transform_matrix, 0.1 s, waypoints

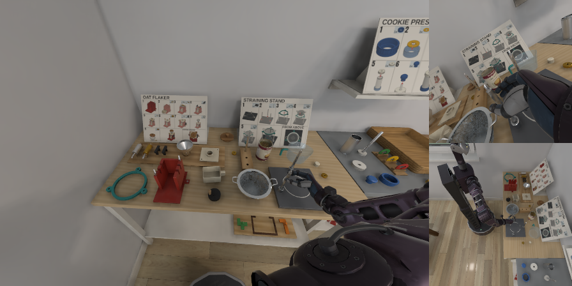R 325 -461 930, 77 53 -35, 55 -83 -6, 23, tips 14 21 105, 19 57 106, 5 58 105, -8 34 49, -18 33 45. Base. Head -23 42. Camera 126 -37 1438, 68 -29 -67, -39 -92 0
matrix: 0.325 0.551 0.769 0.325 0.145 -0.832 0.535 -0.461 0.935 -0.062 -0.350 0.930; gripper: 0.023; thumb: 0.014 0.021 0.105; index: 0.019 0.057 0.106; middle: 0.005 0.058 0.105; ring: -0.008 0.034 0.049; little: -0.018 0.033 0.045
base: 0.000 0.000 0.000
head: -0.404 0.732

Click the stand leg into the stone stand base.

matrix: 0.321 0.552 0.770 0.324 0.146 -0.832 0.535 -0.460 0.936 -0.059 -0.348 0.930; thumb: 0.013 0.022 0.105; index: 0.020 0.057 0.106; middle: 0.005 0.057 0.105; ring: -0.008 0.034 0.053; little: -0.018 0.034 0.047
head: -0.396 0.734
